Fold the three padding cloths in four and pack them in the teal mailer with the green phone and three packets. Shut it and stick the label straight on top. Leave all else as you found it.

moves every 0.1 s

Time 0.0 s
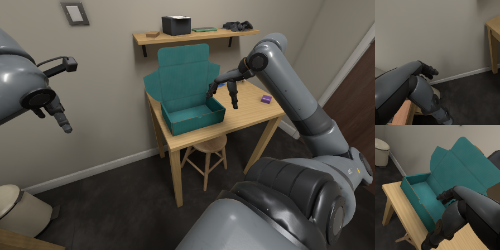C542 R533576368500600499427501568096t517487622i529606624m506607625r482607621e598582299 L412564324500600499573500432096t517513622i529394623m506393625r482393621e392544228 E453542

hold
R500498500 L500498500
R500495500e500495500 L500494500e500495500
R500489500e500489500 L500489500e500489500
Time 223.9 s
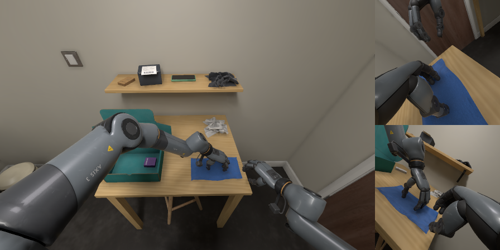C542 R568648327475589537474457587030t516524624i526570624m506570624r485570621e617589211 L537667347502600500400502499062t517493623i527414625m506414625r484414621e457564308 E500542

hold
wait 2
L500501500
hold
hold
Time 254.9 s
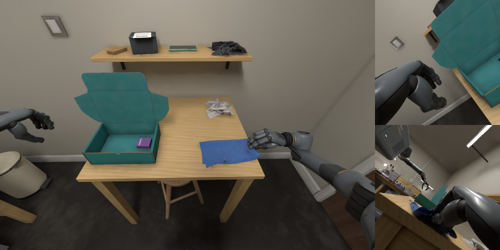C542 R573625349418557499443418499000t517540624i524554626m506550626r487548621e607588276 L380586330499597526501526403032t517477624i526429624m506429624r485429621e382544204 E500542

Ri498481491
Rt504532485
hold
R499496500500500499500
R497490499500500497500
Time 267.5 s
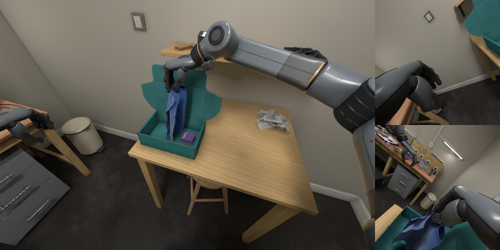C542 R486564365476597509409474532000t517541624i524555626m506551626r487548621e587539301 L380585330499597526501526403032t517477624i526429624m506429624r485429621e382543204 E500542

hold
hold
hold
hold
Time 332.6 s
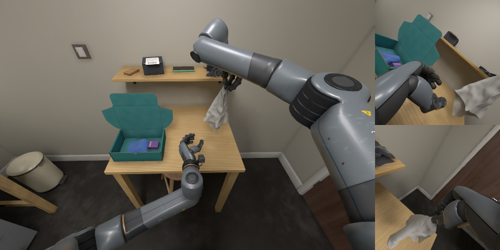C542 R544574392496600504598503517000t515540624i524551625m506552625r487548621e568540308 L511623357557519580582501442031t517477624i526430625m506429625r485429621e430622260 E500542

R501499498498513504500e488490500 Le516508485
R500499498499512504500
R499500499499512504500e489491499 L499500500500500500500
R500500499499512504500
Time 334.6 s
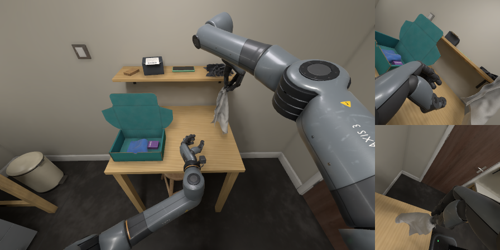C542 R544573390483598504595517476000t515540624i524551625m506552625r487548621e555534308 L511624357556517581583500444031t517477624i526430625m506429625r485429621e434624256 E500542

hold
hold
hold
hold
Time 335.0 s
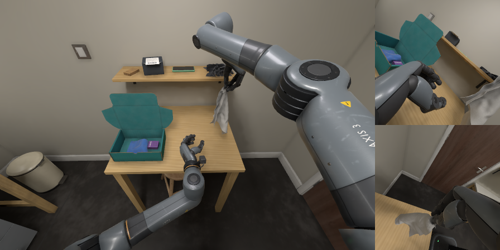C542 R544573390483598504595517476000t515540624i524551625m506552625r487548621e555534308 L511624357556517581583500444031t517477624i526430625m506429625r485429621e434624256 E500542

hold
hold
hold
hold
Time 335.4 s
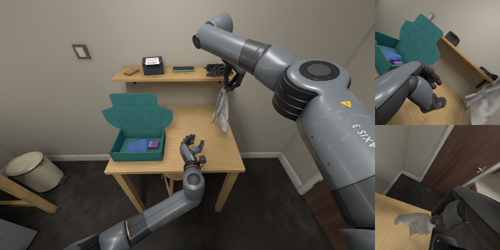C542 R544573390483598504595517476000t515540624i524551625m506552625r487548621e555534308 L511624357556517581583500444031t517477624i526430625m506429625r485429621e434624256 E500542

hold
hold
hold
hold
hold
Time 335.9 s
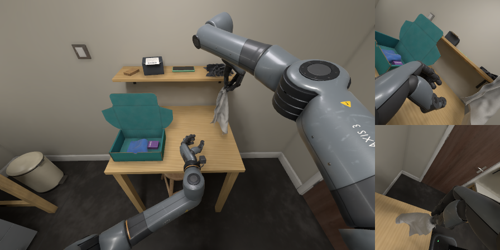C542 R544573390483598504595517476000t515540624i524551625m506552625r487548621e555534308 L511624357556517581583500444031t517477624i526430625m506429625r485429621e434624256 E500542

hold
hold
hold
hold
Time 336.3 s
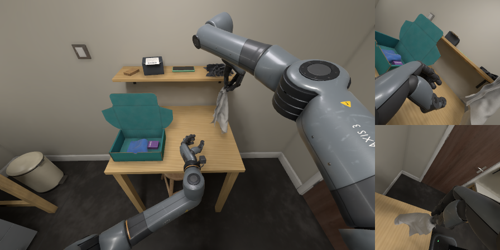C542 R544573390483598504595517476000t515540624i524551625m506552625r487548621e555534308 L511624357556517581583500444031t517477624i526430625m506429625r485429621e434624256 E500542

hold
hold
hold
hold
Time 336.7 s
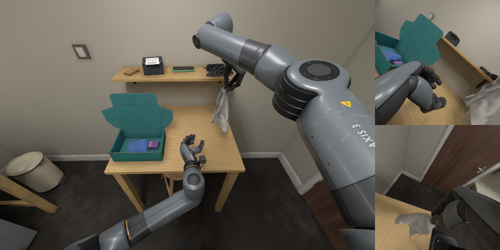C542 R544573390483598504595517476000t515540624i524551625m506552625r487548621e555534308 L511624357556517581583500444031t517477624i526430625m506429625r485429621e434624256 E500542

hold
hold
hold
hold
hold
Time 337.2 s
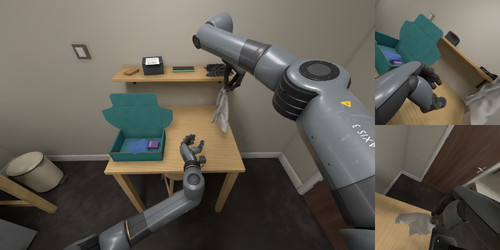C542 R544573390483598504595517476000t515540624i524551625m506552625r487548621e555534308 L511624357556517581583500444031t517477624i526430625m506429625r485429621e434624256 E500542

hold
hold
hold
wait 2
L501499510502507501500t500497500i500503500m500501500r500502500
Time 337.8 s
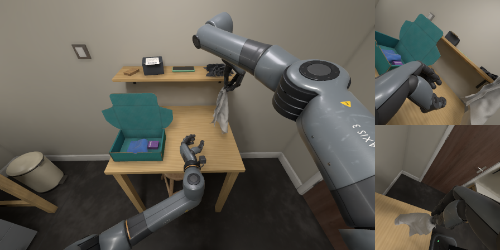C542 R544573390483598504595517476000t515540624i524551625m506552625r487548621e555534308 L511624357556517581583500444031t517477624i526430625m506429625r485429621e434624256 E500542

L502498520503514503500t500493499i500505499m500502499e486494509
L501497525503517503500t500498500i500501500m500502500e487495507
L501497524503518503500e490496506
L501496524504518504500i500498500e495497505
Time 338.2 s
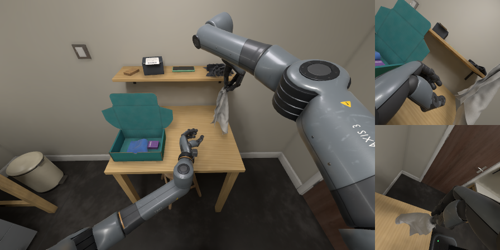C542 R544573390483598504595517476000t515540624i524551625m506552625r487548621e555534308 L513623366572517567567506426026t517473623i525432625m506431625r485431621e429622259 E500542

L502496524504517504500e503499503
L502496524504517503500t500501500e513502501
L502496524503517503500e530507496
L502499524503517503500e552509492
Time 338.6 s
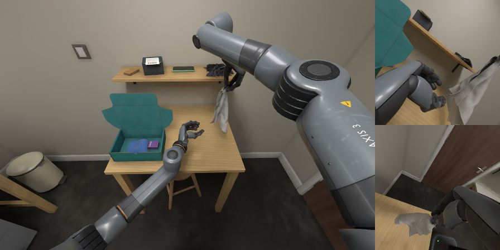C542 R544573390483598504595517476000t515540624i524551625m506552625r487548621e555534308 L515621376586517547546514412027t517475624i526431625m506431625r485431621e435623260 E500542

L502501522503517503500e547501503
L503501521503517503500e523490522
L503499522503516503500e505484533
L507498517502510502500e501487527
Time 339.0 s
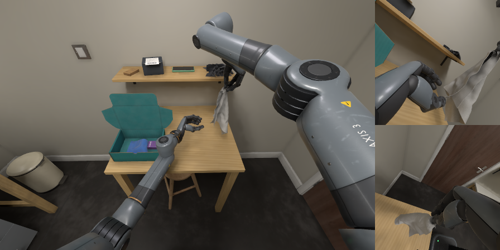C542 R544573390483598504595518476000t515540624i524551625m506552625r487548621e555534308 L516621385595520525521520404027t517475624i526431625m506431625r485431621e447620268 E500542

L512501509e504492515
L516503503e507495507
L516502502e508496505
R501500499 L511502502e506497504
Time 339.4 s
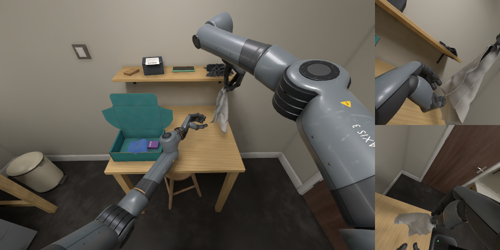C542 R544573390483598504595518476000t515540624i524551625m506552625r487548621e555534308 L522622388595520522518521404027t517475624i526431625m506431625r485431621e450617273 E500542

hold
hold
hold
L500499499
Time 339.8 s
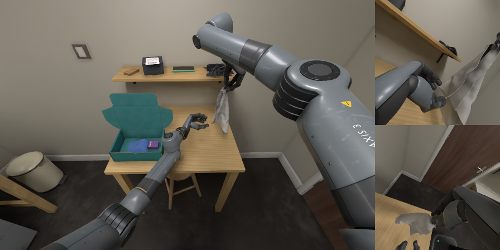C542 R544573390483598504595517476000t515540624i524551625m506552625r487548621e556534308 L523622388595520522518521404027t517475624i526431625m506431625r485431621e451617273 E500542

hold
hold
hold
hold
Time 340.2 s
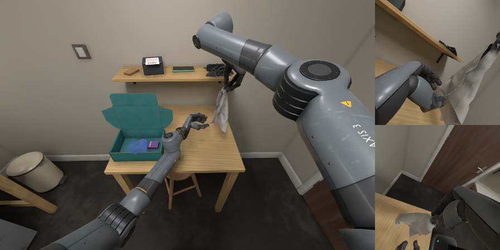C542 R544573390483598504595517476000t515540624i524551625m506552625r487548621e555534308 L523622388595521523518521404027t517475624i526431625m506431625r485431621e451617273 E500542

hold
hold
hold
hold
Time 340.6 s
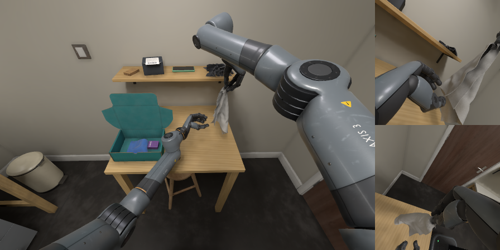C542 R544573390483598504595517476000t515540624i524551625m506552625r487548621e555534308 L523622388595521523518521404027t517475624i526431625m506431625r485431621e451617273 E500542

hold
hold
hold
hold
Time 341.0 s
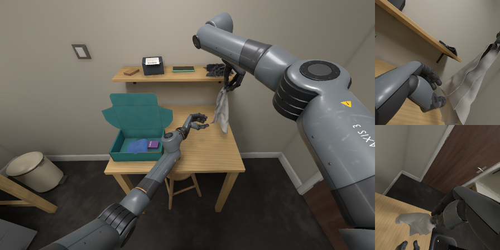C542 R544573390483598504595517476000t515540624i524551625m506552625r487548621e555534308 L523622388595520523518521404027t517475624i526431625m506431625r485431621e451617273 E500542

hold
hold
hold
hold
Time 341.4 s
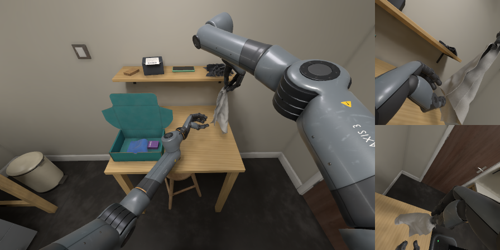C542 R544573390483598504595517476000t515540624i524551625m506552625r487548621e555534308 L523622388595520523518521404027t517475624i526431625m506431625r485431621e451617273 E500542

hold
hold
L505501501
L510502502
L513502502
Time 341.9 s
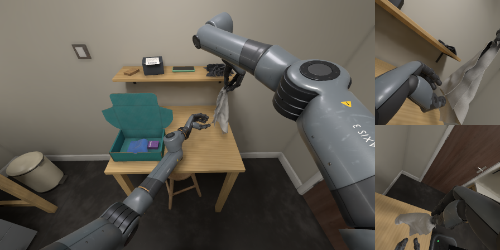C542 R544573390483598504595517476000t515540624i524551625m506552625r487548621e556534308 L526623389595520522518521404027t517475624i526431625m506431625r485431621e453616273 E500542

L514502502e509496504
L513502502e508496504
L513502502e509496504
L512502502
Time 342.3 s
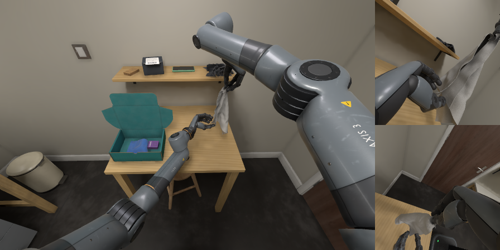C542 R544573390483598504595517476000t515540624i524551625m506552625r487548621e555534308 L532623390595520522518521404027t517475624i526431625m506431625r485431621e457615275 E500542

L512502501
L508501501
hold
hold
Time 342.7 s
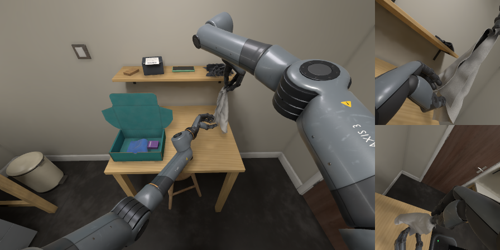C542 R544573390483598504595518476000t515540624i524551625m506552625r487548621e555534308 L534624390595520523518521404027t517475624i526431625m506431625r485431621e460613276 E500542

Lt500497500i500503500m500503500r500503500
Lt500495500i500505500m500505500r500505500
Lm500505500r500505500
Lt500496500i500505500m500505500r500505500
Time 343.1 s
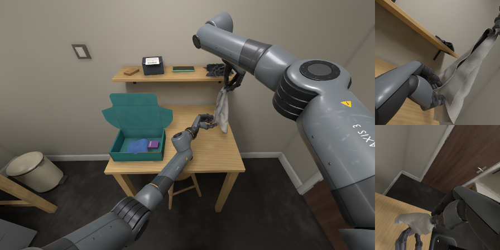C542 R544573390483598504595517476000t515540624i524551625m506552625r487548621e555534308 L534624390595521523518521404018t517471624i525436625m506436625r486436621e460613276 E500542

Lt500496500i500505500m500505500r500505500
Lt500496500i500505500m500505500r500505500
Lt500496500i499505500m500506500r500506500
Lt500496500i499505500m500506500r500506500
